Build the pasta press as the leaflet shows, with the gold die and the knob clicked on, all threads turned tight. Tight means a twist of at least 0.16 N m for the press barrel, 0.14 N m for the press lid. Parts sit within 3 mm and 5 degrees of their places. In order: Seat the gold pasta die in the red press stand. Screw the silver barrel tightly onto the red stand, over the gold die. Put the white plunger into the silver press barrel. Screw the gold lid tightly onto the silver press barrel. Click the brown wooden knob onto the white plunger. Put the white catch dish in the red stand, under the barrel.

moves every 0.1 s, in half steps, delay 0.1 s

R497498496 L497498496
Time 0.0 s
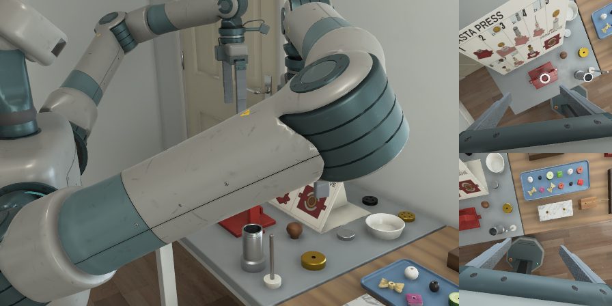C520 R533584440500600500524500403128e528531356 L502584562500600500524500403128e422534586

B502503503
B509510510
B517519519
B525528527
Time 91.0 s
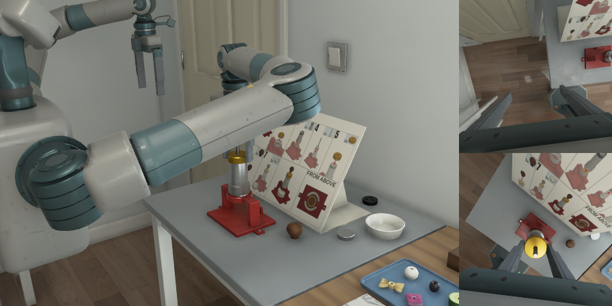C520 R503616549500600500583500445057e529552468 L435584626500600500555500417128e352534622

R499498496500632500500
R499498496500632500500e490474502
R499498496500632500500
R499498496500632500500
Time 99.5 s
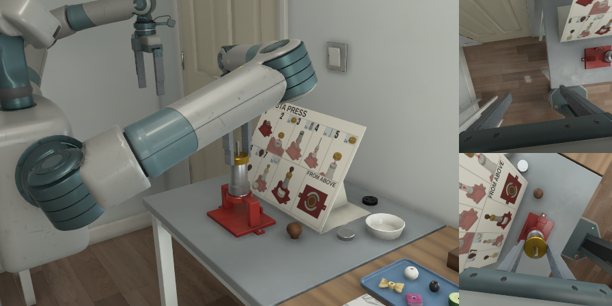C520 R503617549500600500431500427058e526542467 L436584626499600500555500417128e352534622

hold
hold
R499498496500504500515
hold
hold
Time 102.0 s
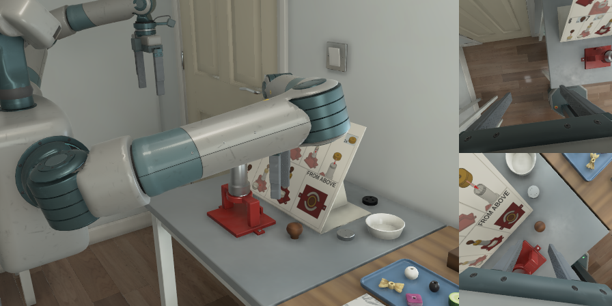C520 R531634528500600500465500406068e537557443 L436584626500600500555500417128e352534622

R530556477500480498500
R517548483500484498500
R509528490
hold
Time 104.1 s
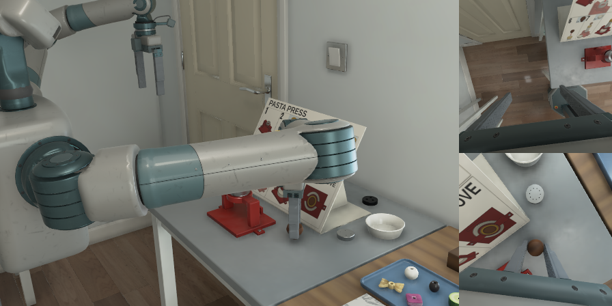C520 R538658523500600501480500402042e540571439 L435584626500600500555500417128e352534622

R498486498500498500490
R498464498500498500490
R496444501500496500500e496466503
R492432501500490500500
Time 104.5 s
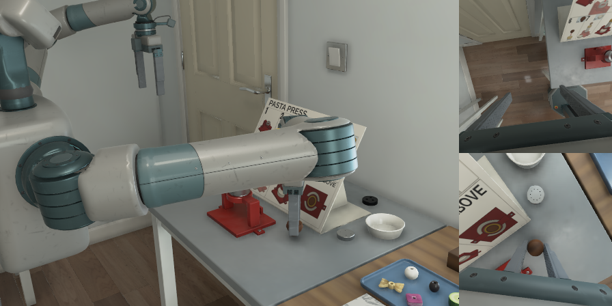C520 R538655523500600500481500402042e540570440 L436584626499600500555500417128e352534622

R483424507500484500500
R474414517500482500500
R463406522500478500500
R454396528500476500500
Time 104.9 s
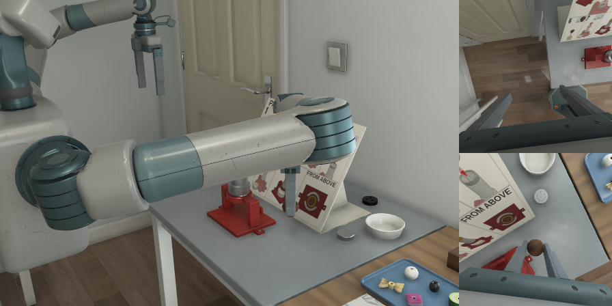C520 R535641525500600500490500401042e539562440 L436584626499600500555500417128e352534622

R448390531500474500500
R446384529500472500500e478438538
R450384527500472500500e476438537
R452384526500472500500e473438535
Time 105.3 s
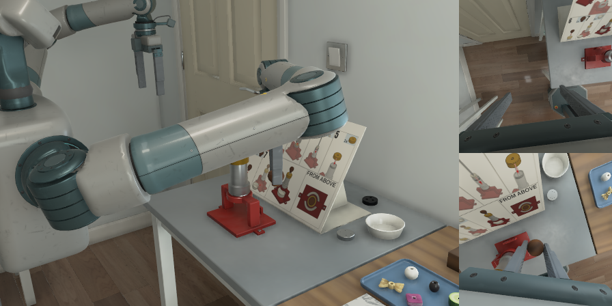C520 R526621531500600500507500400042e536552445 L435584626499600500555500417128e352534622

R454394526500474500500e474448537
R456406528500478500500e472452539
R456424530500480500500
R457438532500482500500
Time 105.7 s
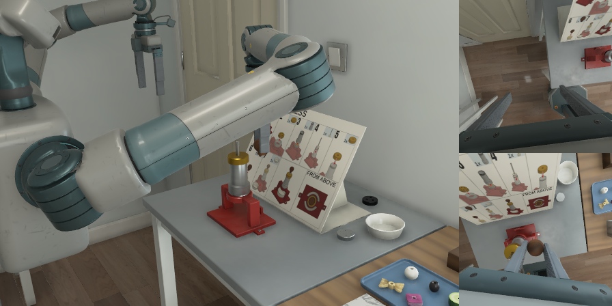C520 R519604536500600500521500402042e531541451 L435584626499600500555500417128e352534622

R455450534500484500500
R455462536500484500500
R457474534500486500500
R461486531500488502500
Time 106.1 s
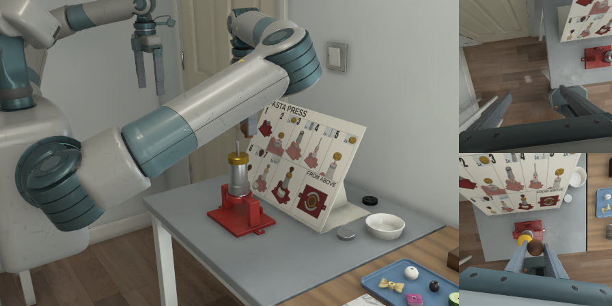C520 R510594543500600500532500405042e527536459 L435584626500600500555500417128e352534622

R468500526502490502500
R473514521502490500500
R480518514502492500500
R489512506
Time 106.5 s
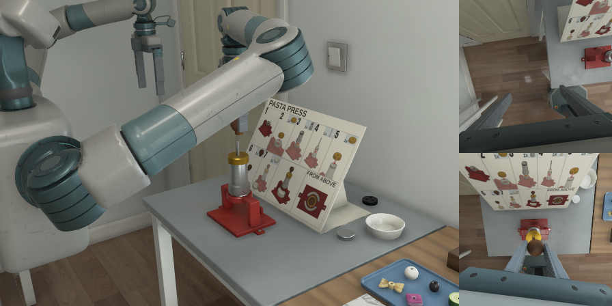C520 R504595548500600500539500408042e524536465 L436584626500600500555500417128e352534622

R496504501
hold
hold
R500510498
R500522498
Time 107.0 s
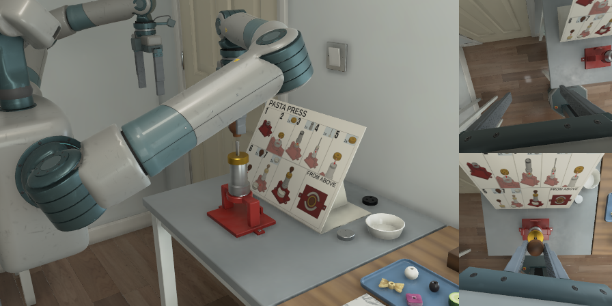C520 R503596549500600501540501408042e524537466 L436584626500600500555500417128e352534622

R500530498
R501528496
R499524496
R499522496
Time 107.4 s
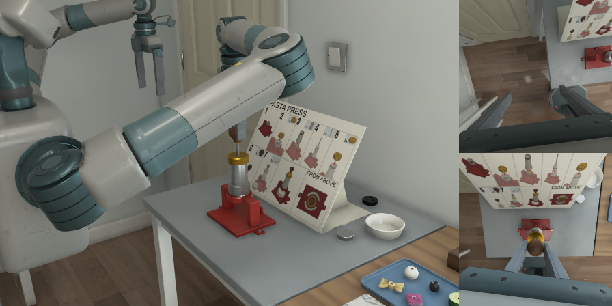C520 R503601549500600501540501408042e525540467 L436584626500600500555500417128e352534622

R499520496e501506506
R500516498
R500514498
R500518498
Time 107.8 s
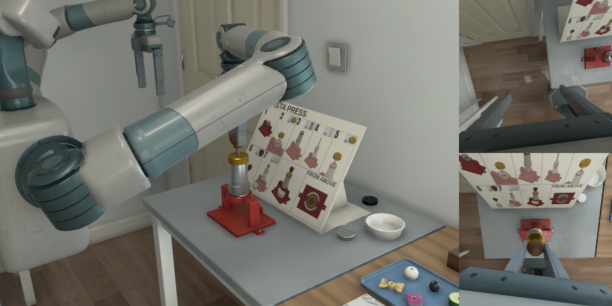C520 R503604549500600501540501408042e526540467 L435584626500600500555500417128e352534622

R499524496
R499526496
R499526496
hold
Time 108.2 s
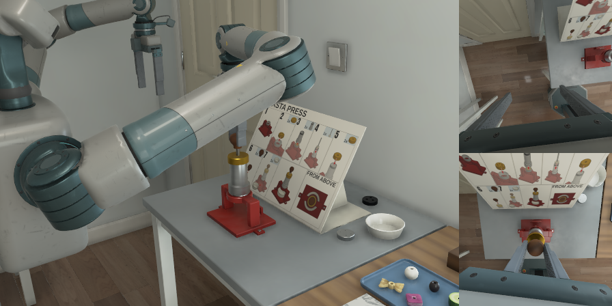C520 R503604550500600501540501408042e526541467 L435584626500600500555500417128e352534622

R499526496
hold
hold
R499508496
R499490496
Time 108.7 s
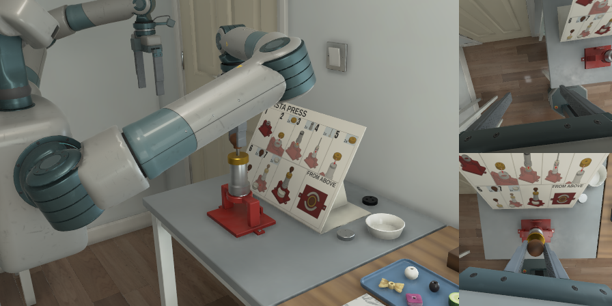C520 R503605550500600502539501408042e526541467 L435584626500600500555500417128e352534622

R499468496
R499446496
R497434494
R497436494
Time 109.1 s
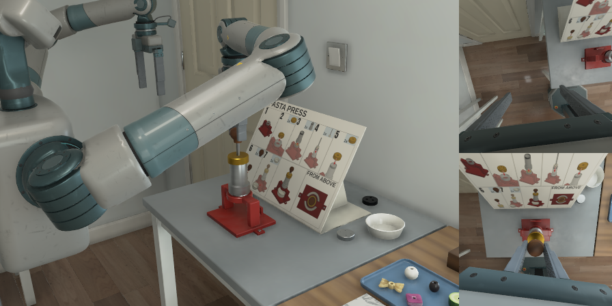C520 R503599550499600501540501408042e525539467 L436584627499600500555500417128e352534622

R499446496
R500458498
R499474496
hold
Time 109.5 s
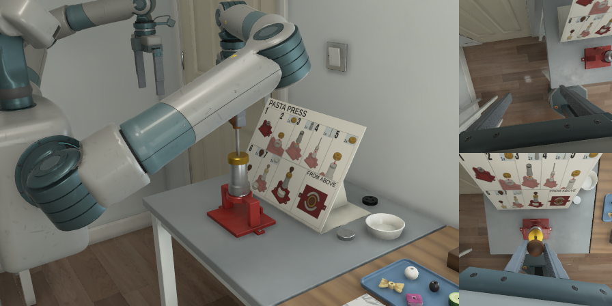C520 R503590549500600501540501408042e523535467 L435584626500600500555500417128e352534622

hold
R499498496
hold
R500502498498500498500
R500522498
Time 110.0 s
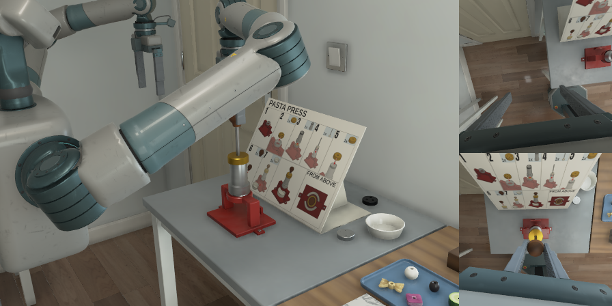C520 R503589549500600501540501408042e523534466 L436584626500600500555500417128e352534622

R499544496e507520505
R499562496e513530502
R501564496e514532500
R499556496e511530504
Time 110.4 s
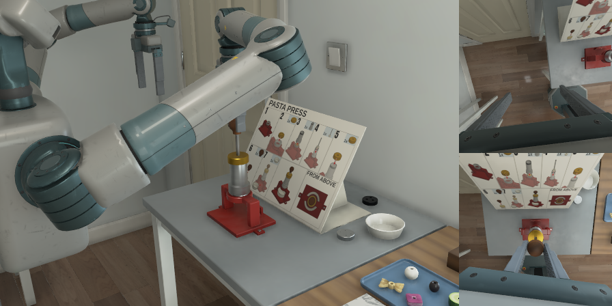C520 R503596550500600500540500408042e524537467 L435584626500600500555500417128e352534622

R499538496
R499520496
hold
hold
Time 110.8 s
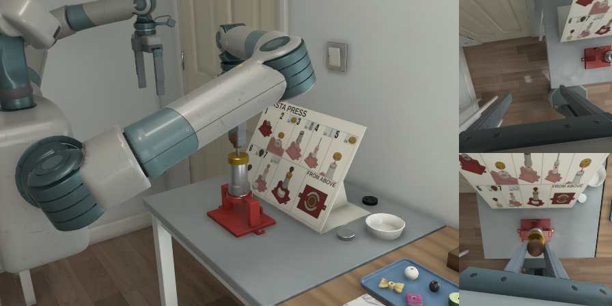C520 R503604550500600500540500408042e525541467 L436584626500600500555500417128e352534622

hold
R499500496500500500518
hold
hold
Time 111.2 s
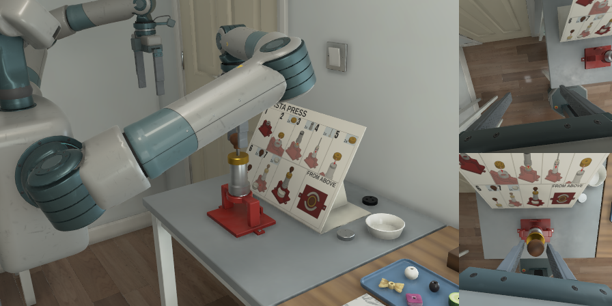C520 R503605549500600500540500408060e526541467 L435584626500600500555500417128e352534622

hold
R499494496
R499474496
R500454498500500500540
R504446497500500500540
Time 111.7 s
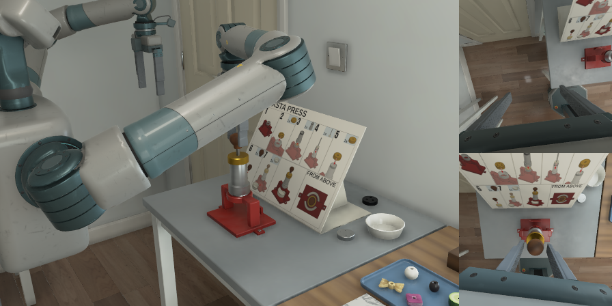C520 R503603549500600500540500408062e525540467 L436584626500600500555500417128e352534622

R508454497502498500540
R523472494502498498520
R543488491503498495500
R567504487503498493500
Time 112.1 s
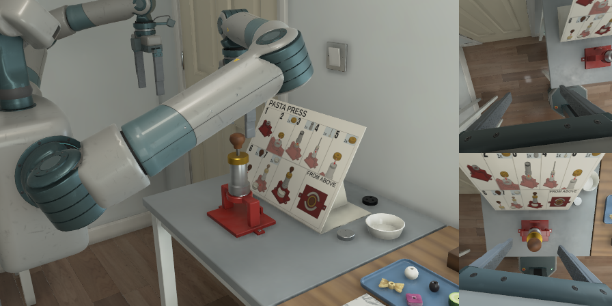C520 R506595549501600501540500409120e524537466 L435584626500600500555500417128e352534622

R586516479505496491500
R602528470506496489500e525518455
R611534459508496486500e531524442
R609536447508496486500e533528431
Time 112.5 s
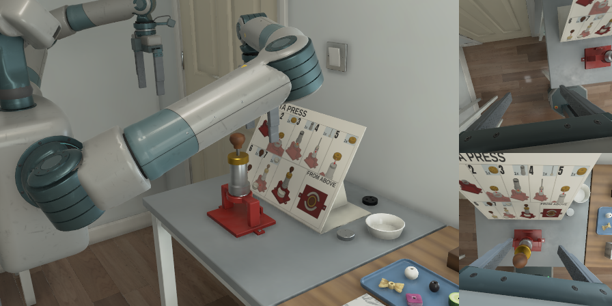C520 R522599546506600504543501409120e528539460 L436584626500600500555500417128e352534622

R603538438508494486500e532530424
R595540427508494486500e530532416
R590542420508496485500
R585542415508496486500
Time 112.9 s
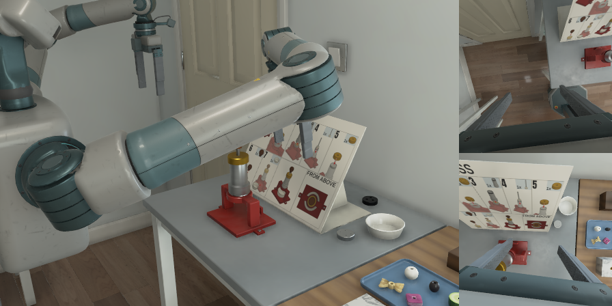C520 R541606535514599509546502411120e534544446 L436584626500600500555500417128e352534622

R583544413506496487500
R580546419506496487500
R577548428506494487500
R575548443506494489500
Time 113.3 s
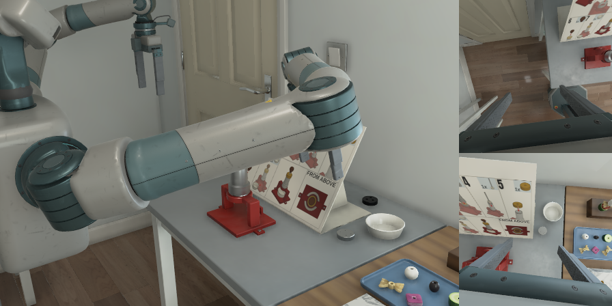C520 R556615520522597514548501412120e538551428 L436584626500600500555500417128e352534622

R576548457504496489500
R577550477504496489500e505534473
R580554492504498489500e505532493
R583556510506496489500
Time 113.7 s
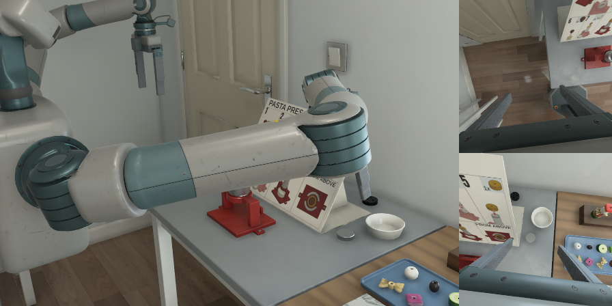C520 R570624513528594517551501414120e539558417 L436584626500600500555500417128e352534622

R585558520506496489500
R582554531506496489500
R577554538506496487500
R570552543506496487500
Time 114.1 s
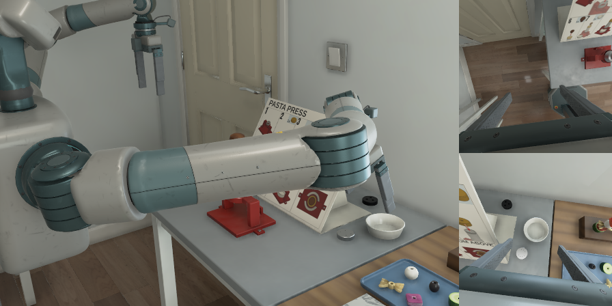C520 R585635517533592521553501415120e540565420 L436584626500600500555500417128e352534622

R564550542506496489500
R551544536507498491500
R535534527505498493500
R519518515
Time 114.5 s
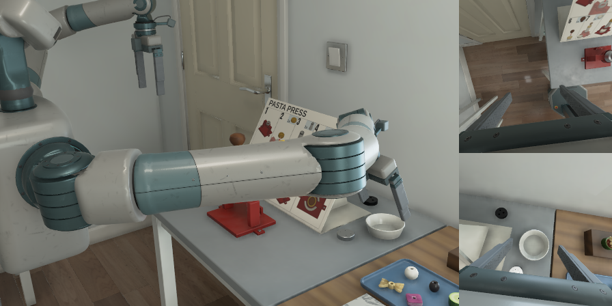C520 R596644525538589525555500417120e541572428 L436584626500600500555500417128e352534622

hold
R500498502502500498500
R498498500
hold
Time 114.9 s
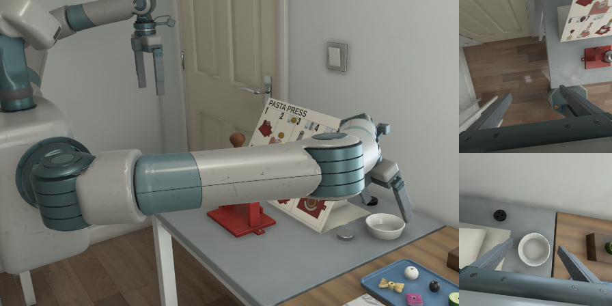C520 R598646526539589526555500417120e541574430 L436584626500600500555500417128e352534622

R498502498
R497520496
R497540496
R497552496
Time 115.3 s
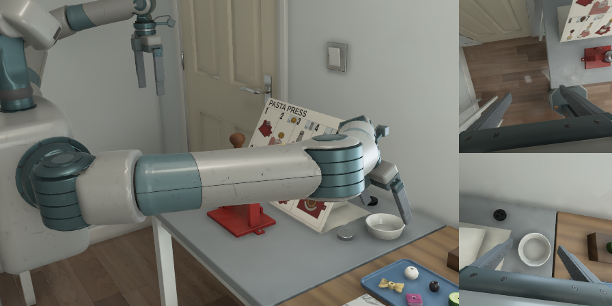C520 R598648526539588526555500417120e541575430 L435584626500600500555500417128e352534622

R498548498
R498530498
hold
hold
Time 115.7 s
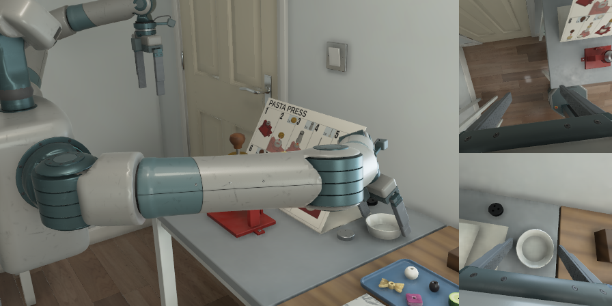C520 R598656526539588526555500417120e541579430 L436584626499600500555500417128e352534622

hold
R500498498500500500496
hold
hold
R498498498502500500496
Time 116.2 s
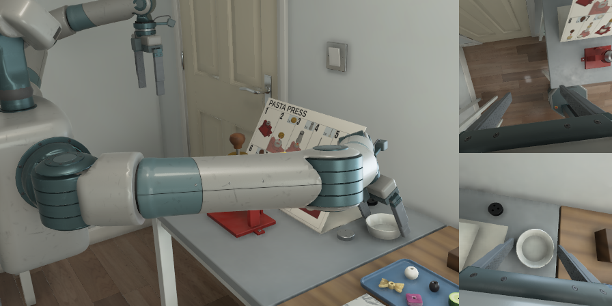C520 R598656526539588526555500417116e541579430 L436584626500600500555500417128e352534622

hold
R500498498500500500496
hold
R500498498500500500496
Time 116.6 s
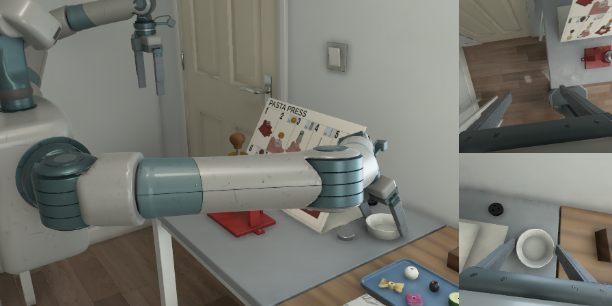C520 R598656526539588526555500417108e541580430 L436584626500600500555500417128e352534622

R498498498
R498498498500500500496
hold
R500498498500500500496
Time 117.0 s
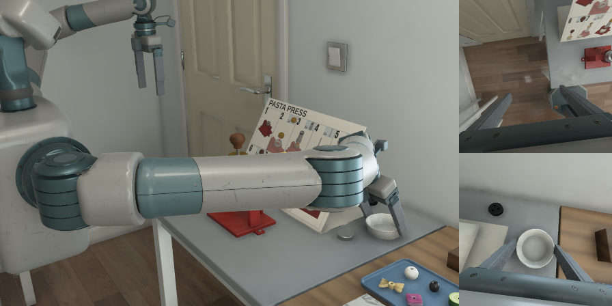C520 R598656526539588526555500417100e541579430 L436584626500600500555500417128e352534622

hold
R500498498502500500496
hold
hold
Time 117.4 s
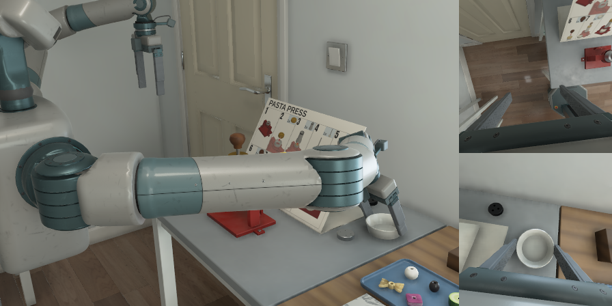C520 R598656526539588526555500417097e541580430 L436584626500600500555500417128e352534622

R498494498500500500500
R498478498
R497460496
R493452493
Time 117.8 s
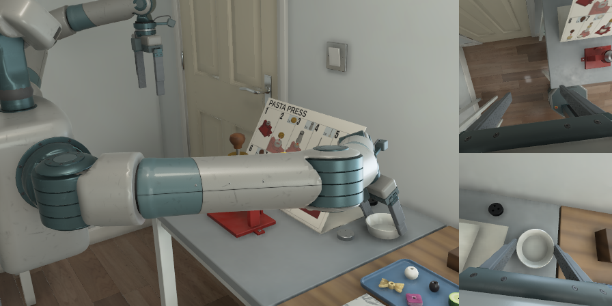C520 R598655526539588526555500417097e541579430 L436584626499600500555500417128e352534622

R485456486
R476460480e498472478
R465462472
R447466462
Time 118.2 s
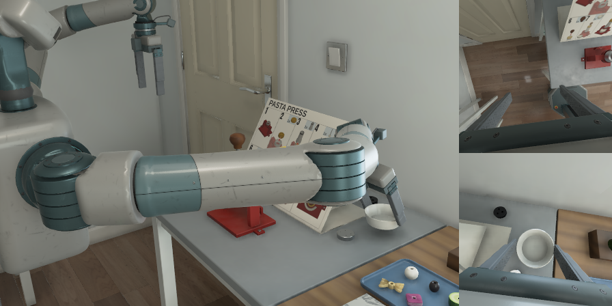C520 R596647524539588526555500417097e541575427 L436584626500600500555500417128e352534622

R429470453
R410476446
R395482445
R386490448
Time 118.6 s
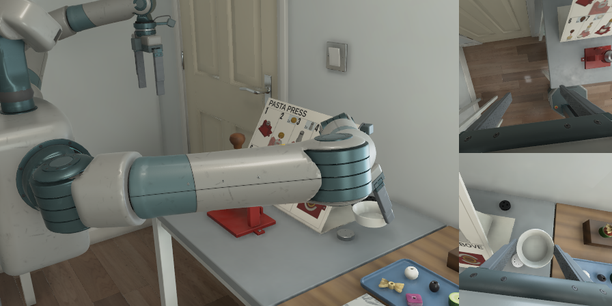C520 R584642517540588526555500417097e540570416 L436584626500600500555500417128e352535622

R381496455
R378504462
R375506471
R375510479e501498506
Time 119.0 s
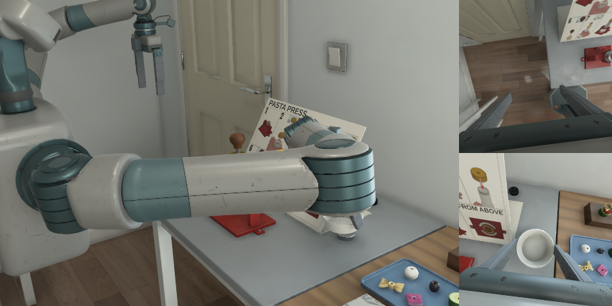C520 R563641509540588527555500417097e539569407 L436584626499600500555500417128e352535622

R372512489e504498526
R372514499e508502545
R373516505e510508557
R374514513e508508582
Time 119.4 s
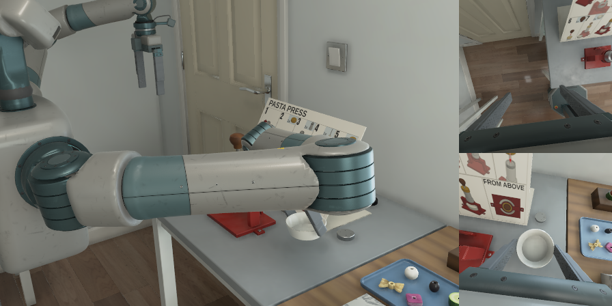C520 R541643506540588526555500417097e539569409 L435584626499600500555500417128e352534622

R376512521e507506600
R377508531
R381504539
R384500548
